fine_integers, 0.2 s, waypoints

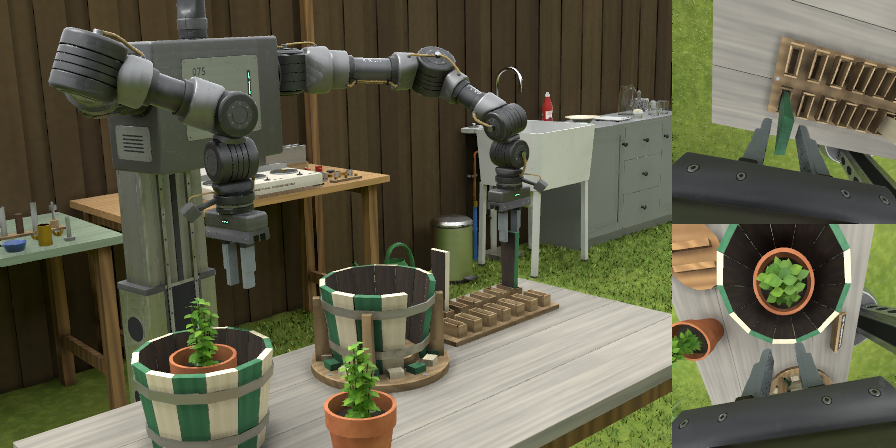R 460 -281 277, 1 1 -100, -100 0 -1, 30. L 480 608 172, 0 0 -100, -17 -99 0, 33. Base. Camera 1523 -1237 684, -64 73 -22, 76 65 -4
45997,-28073,27681,-22099,22191,-35,2963,48002,60813,17180,-31278,2710,22,3313,0,0,0

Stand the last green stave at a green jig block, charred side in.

46010,-28085,27646,-22173,22128,-24,2963,48050,60796,17239,-31280,2715,25,13,0,0,8
